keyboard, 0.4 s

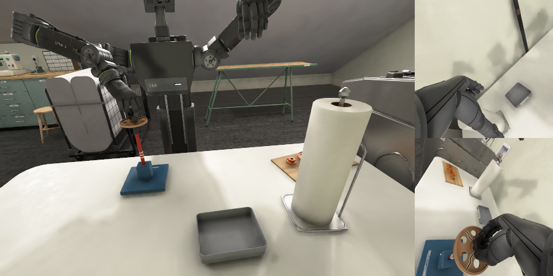R -262 210 606, -2 100 1, 84 2 -55, 22, tips 11 23 104, 20 58 105, 5 58 105, -8 33 49, -18 33 44. L 97 -11 558, 0 100 0, -5 0 100, 81, tips 13 10 103, 18 -89 104, 3 -90 105, -11 -90 102, -24 -88 86. Base. Camera 487, -2 45 89, 100 4 0

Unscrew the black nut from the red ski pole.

R> r1 q47 x15 index 0 -1 0 middle 0 -1 -1 ring 0 0 -1 little 0 1 -1
